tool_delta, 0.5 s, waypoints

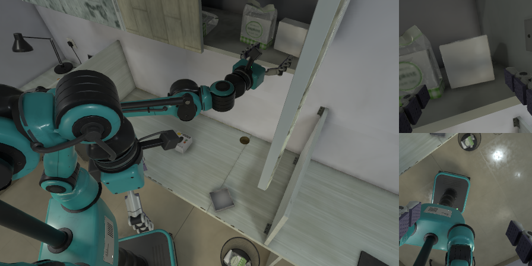R -137 434 184, 0 100 0, 23 0 -97, 116. L 208 416 642, 67 -1 74, 74 1 -67, 105. Camera 1990, -5 78 62, 100 6 0

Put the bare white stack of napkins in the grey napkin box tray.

R500500500 L504498541500498499500
